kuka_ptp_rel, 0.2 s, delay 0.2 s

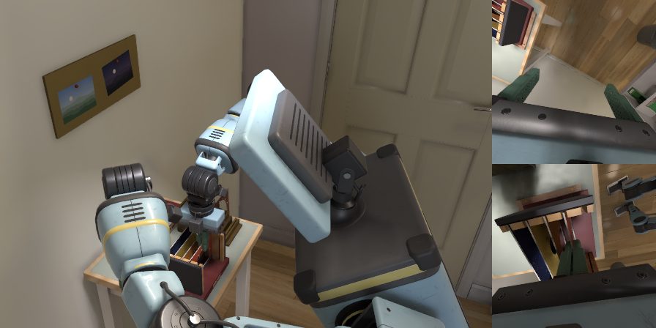R joints -26 138 52 121 107 -67 -6, 434 -206 916, -1 1 -100, -95 30 2, 1. L joints 141 18 -88 81 -71 102 -115, 523 66 1090, 0 0 -100, 0 100 0, 110. Torso joints 374. Base. Camera 267 721 1770, 5 -84 -53, -100 -8 3

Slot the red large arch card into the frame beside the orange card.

R: PTP_REL {A1 0.00, A2 -0.02, A3 -0.03, A4 0.08, A5 -0.05, A6 0.03, A7 0.06}
R: GRIP(0.0)
